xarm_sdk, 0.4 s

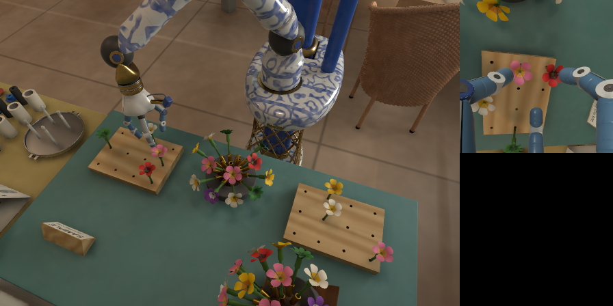R 473 -282 214, 14 18 -97, 92 -38 6, 62, tips 0 -39 147, 34 19 147, -34 19 146. Base. Camera 899 139 867, -55 -22 -81, -36 93 -1
arm.set_servo_cartesian([473.0, -282.4, 214.0, 176.2, -12.9, 68.2])
arm.set_gripper_position(370)
arm.move_thumb(0.0, -39.0, 146.6)
arm.move_index(33.9, 19.2, 146.6)
arm.move_middle(-33.7, 19.3, 146.5)
base.move(0.0, 0.0, 0.0)

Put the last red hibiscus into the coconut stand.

arm.set_servo_cartesian([525.7, -289.6, 161.9, 179.3, -1.1, 63.3])
arm.set_gripper_position(371)
arm.move_thumb(0.0, -38.7, 146.6)
arm.move_index(33.3, 19.4, 146.6)
arm.move_middle(-33.9, 19.4, 146.5)
base.move(0.0, 0.1, 0.0)
